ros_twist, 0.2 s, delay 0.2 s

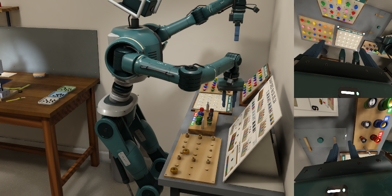R 491 -66 82, -1 0 -100, -98 -19 1, 32. L 501 226 343, 0 0 -100, 0 -100 0, 110. Base. Camera 500 -1527 655, -25 90 -36, 97 26 -1

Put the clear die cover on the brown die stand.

right_twist: {linear: {x: 0.151, y: -0.001, z: -0.071}, angular: {x: 0.04, y: 0.01, z: -0.36}}
right_gripper: {position: 0.032}
left_twist: {linear: {x: 0.000, y: 0.000, z: 0.000}, angular: {x: 0.00, y: 0.00, z: 0.00}}
left_gripper: {position: 0.110}
cmd_vel: {linear: {x: 0.000, y: 0.000}, angular: {z: 0.00}}
